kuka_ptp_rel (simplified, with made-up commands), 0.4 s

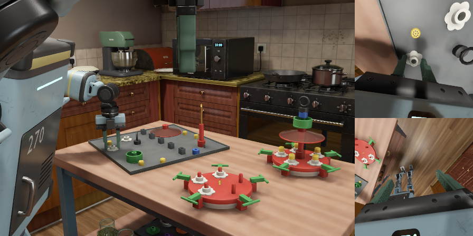R joints 140 45 -89 91 118 -115 52, 422 -265 426, 0 0 -100, 0 -100 0, 110. L joints 107 123 -113 132 75 -76 -70, 164 517 28, 0 0 -100, 99 16 0, 36. Torso joints 489. Base. Camera 399 -795 473, 2 97 -25, 100 -2 -2

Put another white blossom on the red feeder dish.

L: PTP_REL {A1 0.05, A2 -0.08, A3 -0.43, A4 -0.08, A5 -0.28, A6 0.30, A7 0.09}
